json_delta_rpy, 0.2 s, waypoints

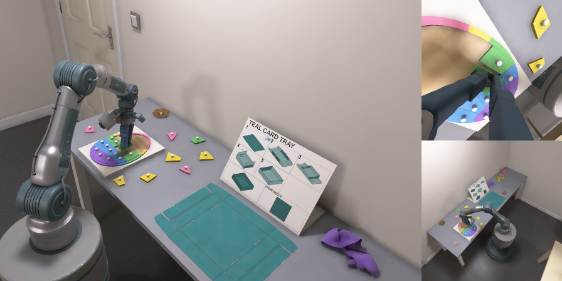R 536 55 822, -29 -4 -96, -94 -15 29, 11. Base. Camera -512 -773 1768, 76 29 -57, 39 -92 5

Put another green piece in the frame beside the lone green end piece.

{"arm": {"position": {"x": 1.1, "y": 0.2, "z": -16.3}, "rotation": {"roll": 0.0, "pitch": 0.1, "yaw": -0.5}, "grip": 0.09}}
